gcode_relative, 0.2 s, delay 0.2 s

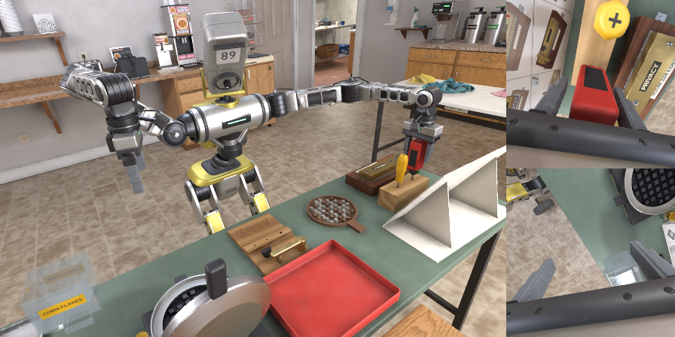R 330 -392 335, 0 0 -100, 96 -29 0, 110. L 503 499 169, 0 1 -100, -100 -1 0, 64. Base. Camera 1025 -470 671, -77 44 -47, 53 85 -8

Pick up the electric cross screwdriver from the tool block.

T2 G91 G1 X-0.3 Y0.0 Z-0.1 A0.0 B0.0 C0.0 S31.6
